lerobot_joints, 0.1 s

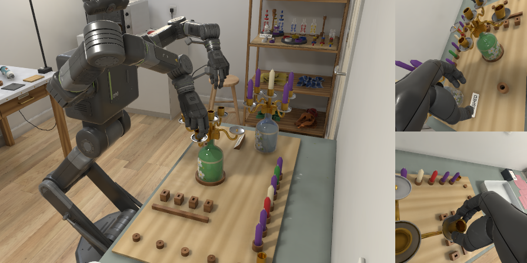R joints 132 21 -123 114 89 -81 130, 445 -112 1026, 0 6 -100, 72 -69 -4, 19, tips 14 28 124, 25 62 126, 6 63 125, -10 42 56, -22 42 51. L joints 136 78 -120 123 108 -59 -7, 378 258 1056, 0 0 -100, -64 77 0, 45, tips 15 -16 124, 24 -76 125, 6 -77 125, -10 -40 66, -22 -39 59. Torso joints 286. Base. Camera 805 -1046 1571, -32 82 -48, 93 36 -2
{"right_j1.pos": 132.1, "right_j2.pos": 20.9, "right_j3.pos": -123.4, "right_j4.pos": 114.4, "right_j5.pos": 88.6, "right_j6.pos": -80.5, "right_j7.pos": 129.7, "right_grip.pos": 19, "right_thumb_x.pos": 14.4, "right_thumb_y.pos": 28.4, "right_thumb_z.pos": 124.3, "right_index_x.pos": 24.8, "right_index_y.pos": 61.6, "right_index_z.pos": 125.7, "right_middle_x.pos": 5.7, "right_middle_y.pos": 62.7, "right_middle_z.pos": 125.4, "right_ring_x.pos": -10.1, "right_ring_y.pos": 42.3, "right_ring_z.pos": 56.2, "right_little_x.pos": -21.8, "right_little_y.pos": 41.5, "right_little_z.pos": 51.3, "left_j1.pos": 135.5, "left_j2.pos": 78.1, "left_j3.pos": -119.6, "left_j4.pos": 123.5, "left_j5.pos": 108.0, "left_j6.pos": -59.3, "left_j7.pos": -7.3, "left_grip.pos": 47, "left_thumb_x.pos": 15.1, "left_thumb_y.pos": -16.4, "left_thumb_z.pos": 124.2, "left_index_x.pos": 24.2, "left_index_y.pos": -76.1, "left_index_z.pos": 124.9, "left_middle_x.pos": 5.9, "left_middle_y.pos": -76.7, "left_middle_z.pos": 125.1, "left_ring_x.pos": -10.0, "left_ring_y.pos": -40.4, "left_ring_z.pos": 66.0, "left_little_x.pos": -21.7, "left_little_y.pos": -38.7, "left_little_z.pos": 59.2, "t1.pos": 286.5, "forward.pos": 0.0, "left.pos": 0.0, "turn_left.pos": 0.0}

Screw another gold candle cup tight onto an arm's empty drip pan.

{"right_j1.pos": 129.8, "right_j2.pos": 13.7, "right_j3.pos": -123.9, "right_j4.pos": 102.5, "right_j5.pos": 103.5, "right_j6.pos": -90.7, "right_j7.pos": 146.7, "right_grip.pos": 4, "right_thumb_x.pos": 16.7, "right_thumb_y.pos": 45.8, "right_thumb_z.pos": 118.6, "right_index_x.pos": 21.7, "right_index_y.pos": 51.4, "right_index_z.pos": 121.9, "right_middle_x.pos": 5.9, "right_middle_y.pos": 53.1, "right_middle_z.pos": 121.4, "right_ring_x.pos": -10.6, "right_ring_y.pos": 41.8, "right_ring_z.pos": 56.6, "right_little_x.pos": -21.1, "right_little_y.pos": 40.8, "right_little_z.pos": 52.0, "left_j1.pos": 135.5, "left_j2.pos": 78.0, "left_j3.pos": -119.6, "left_j4.pos": 123.5, "left_j5.pos": 108.0, "left_j6.pos": -59.2, "left_j7.pos": -7.2, "left_grip.pos": 47, "left_thumb_x.pos": 15.3, "left_thumb_y.pos": -16.4, "left_thumb_z.pos": 124.3, "left_index_x.pos": 24.2, "left_index_y.pos": -75.9, "left_index_z.pos": 124.8, "left_middle_x.pos": 5.8, "left_middle_y.pos": -76.9, "left_middle_z.pos": 125.1, "left_ring_x.pos": -10.0, "left_ring_y.pos": -40.2, "left_ring_z.pos": 65.4, "left_little_x.pos": -21.0, "left_little_y.pos": -38.6, "left_little_z.pos": 58.8, "t1.pos": 286.9, "forward.pos": 0.0, "left.pos": 0.0, "turn_left.pos": 0.0}
